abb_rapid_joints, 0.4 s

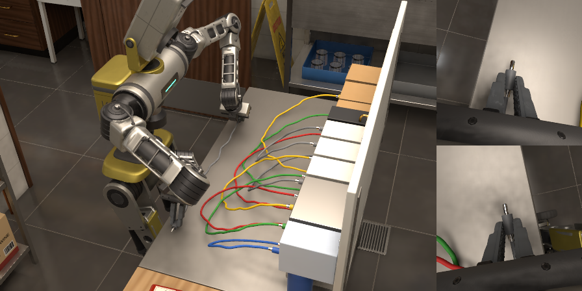R joints 78 24 -133 134 -120 88 30, 186 -194 20, 0 -42 -91, -100 0 1, 14. L joints 62 80 -120 134 30 -90 166, 186 414 20, -2 57 -82, 100 3 -1, 14. Torso joints 449. Base. Camera 812 -1283 1297, -31 72 -62, 93 36 -4
T_ROB_R: MoveAbsJ [78.4,24.5,-132.6,134.4,-120.3,88.1,30.2], vmax, fine, tool0;
T_ROB_R: g_MoveTo 13.9;
T_ROB_L: MoveAbsJ [62.2,80.1,-120.4,134.3,30.1,-90.5,165.9], vmax, fine, tool0;
T_ROB_L: g_MoveTo 13.8;
Set_torso [449.1];
Set_base [0.0,0.0,0.0];

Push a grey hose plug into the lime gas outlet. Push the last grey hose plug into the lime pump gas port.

T_ROB_R: MoveAbsJ [84.8,27.9,-127.1,132.1,-114.4,89.4,16.4], vmax, fine, tool0;
T_ROB_R: g_MoveTo 0.0;
T_ROB_L: MoveAbsJ [70.2,79.8,-113.6,132.2,37.4,-90.3,153.5], vmax, fine, tool0;
T_ROB_L: g_MoveTo 0.0;
Set_torso [450.0];
Set_base [0.1,0.0,0.0];
